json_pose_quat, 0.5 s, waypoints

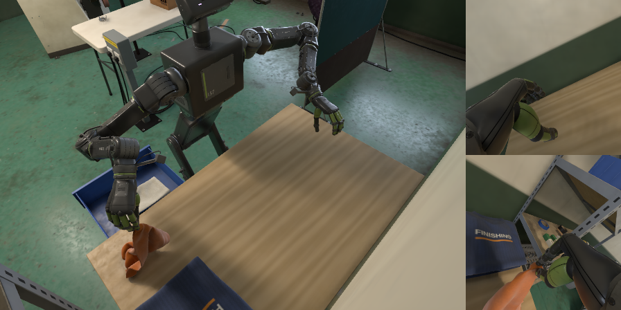R 365 -563 1108, 24 -21 -95, 71 -63 32, 0, tips 14 34 124, 21 49 125, 7 49 127, -13 47 122, -27 49 109. L 478 231 1011, 42 -28 -86, -90 0 -44, 70, tips 15 -4 125, 21 -89 125, 4 -89 125, -12 -90 122, -27 -90 109. Base. Camera 860 -594 1849, -50 42 -76, 68 73 -5
{"right": {"position": [0.365, -0.563, 1.108], "rotation": [0.148, 0.900, 0.404, 0.064], "gripper": 0.000, "thumb": [0.014, 0.034, 0.124], "index": [0.021, 0.049, 0.125], "middle": [0.007, 0.049, 0.127], "ring": [-0.013, 0.047, 0.122], "little": [-0.027, 0.049, 0.109]}, "left": {"position": [0.478, 0.231, 1.011], "rotation": [0.057, -0.660, 0.704, -0.256], "gripper": 0.070, "thumb": [0.015, -0.004, 0.125], "index": [0.021, -0.089, 0.125], "middle": [0.004, -0.089, 0.125], "ring": [-0.012, -0.090, 0.122], "little": [-0.027, -0.090, 0.109]}, "base": [0.000, 0.000, 0.000]}

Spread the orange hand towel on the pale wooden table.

{"right": {"position": [0.367, -0.527, 1.159], "rotation": [0.177, 0.879, 0.433, 0.093], "thumb": [0.019, 0.068, 0.108], "index": [0.019, 0.029, 0.116], "middle": [0.005, 0.038, 0.120], "ring": [-0.013, 0.048, 0.122]}, "left": {"rotation": [0.057, -0.660, 0.703, -0.257], "index": [0.021, -0.090, 0.125], "little": [-0.028, -0.092, 0.109]}}
